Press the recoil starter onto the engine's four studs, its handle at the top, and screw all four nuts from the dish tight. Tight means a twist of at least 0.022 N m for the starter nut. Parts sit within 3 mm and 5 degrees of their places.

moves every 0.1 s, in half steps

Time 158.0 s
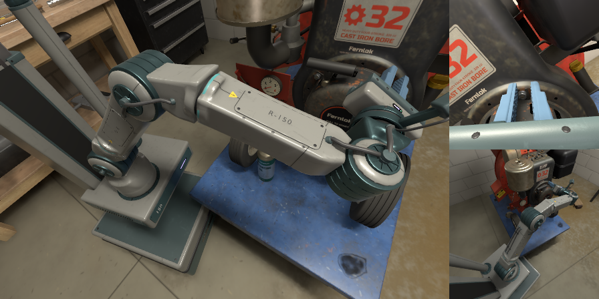C551 R571563337556500583570553452017e461546327

R502484497
R488484507
R482498512
R487514508
R503518499
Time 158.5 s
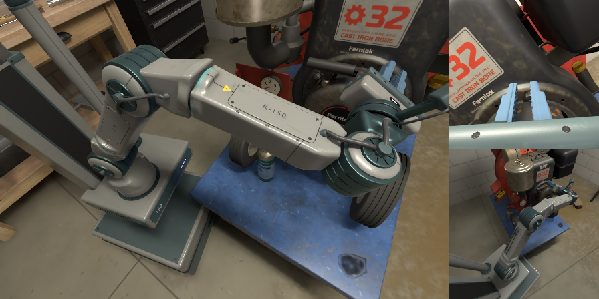C551 R570561338557500582570553452016e459544328

R512520493
R516512491
R512490493
R505486496494500494500
R493490503492500487500
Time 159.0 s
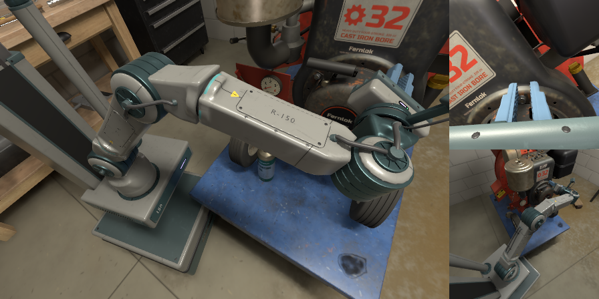C551 R572561336556500583571551451016e461547327

R488502507490500483500
R488514507490500486500
R494514506494500491500
R498508503498500496493
R499502502
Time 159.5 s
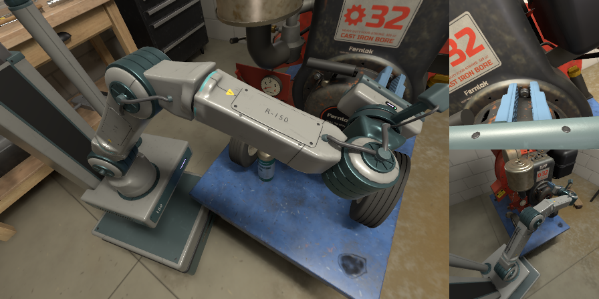C551 R570563338556500583576540448010e460545328

R500500500500500500496
hold
R500500500500500500496
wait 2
R500500500518500527500
R501502498532500548500
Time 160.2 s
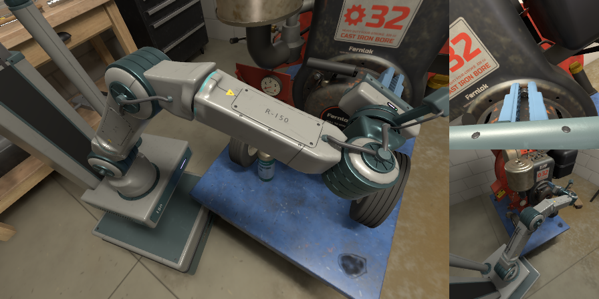C551 R571563338557500582570553452010e460545328

R500502500524500536500
R497502501510500514500
R497502501
hold
R497502501501498506500
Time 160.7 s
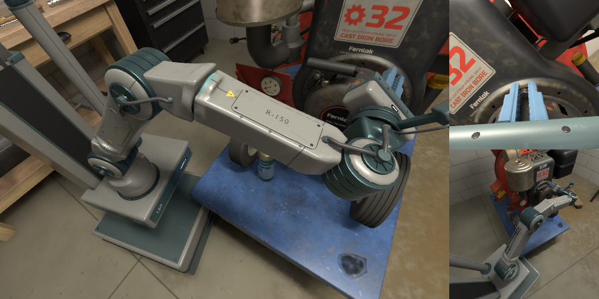C551 R571563337557499582564563456010e460545327

R497502501510498517500
R497502501518500527500
R497502501513500521500
hold
hold
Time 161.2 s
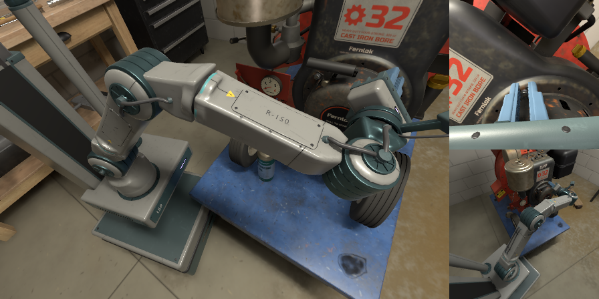C551 R571563337557500582555575462011e460545327

R496502502501498503514
R496502502501498503506
hold
R498500499
Re504502508
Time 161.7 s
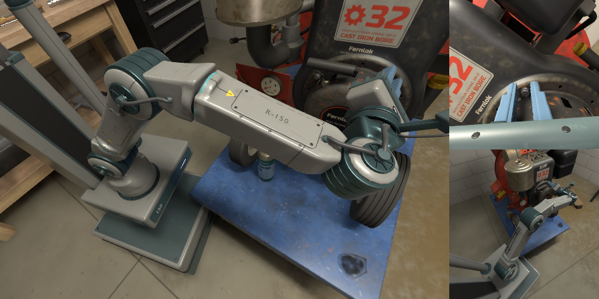C551 R571563338557500582554575463017e460545327

Re509504516
Re512506522
Re515506524
Re514508526
R498498499499500497500e513508523
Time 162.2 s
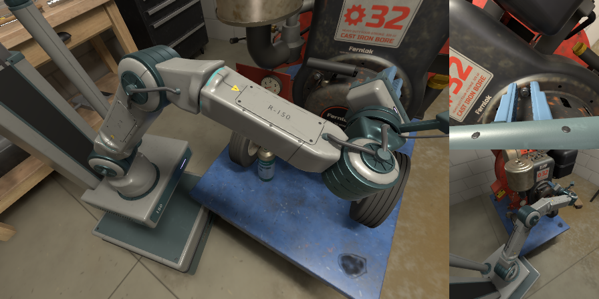C551 R570564338557500582554575463017e462547333

R490496486493500488500e507504512
R481494468484500477500
R466490439483500474500
R452486422484498477500
R426496455475492483500
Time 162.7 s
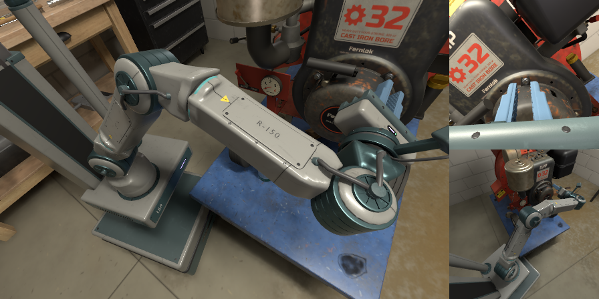C551 R562562324556501583567558454017e461546330

R407508509465486488500
R396512543458482491500
R395516545458480491500
R395518545459480489500
R395520545459480489500
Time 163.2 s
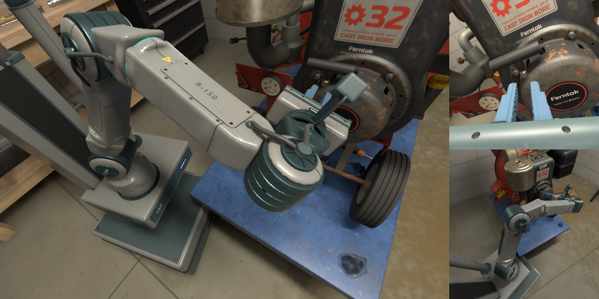C551 R537565333546524586578535448017e445532339

R394518547459478489500
R397518546459478489500
R398520547460478488500
R397520549461478486500
R400520548464476485500
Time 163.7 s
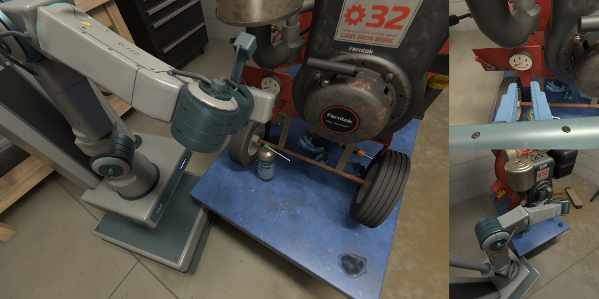C551 R507570347534552578591504458017e416521343

R403520551464476485500
R407524553465476484500
R409524557466478482500e373504463
R415528558466478479500e383514459
R417532562466476479500e394520464
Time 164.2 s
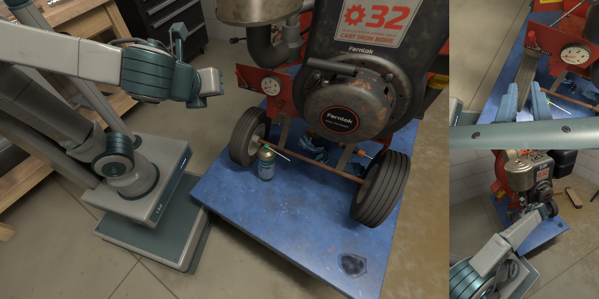C551 R483577362530569565595477481017e382520335

R426538566467476478500
R434542569468478476500
R445548574470478473500
R457554577471478471500
R475560580471478471500
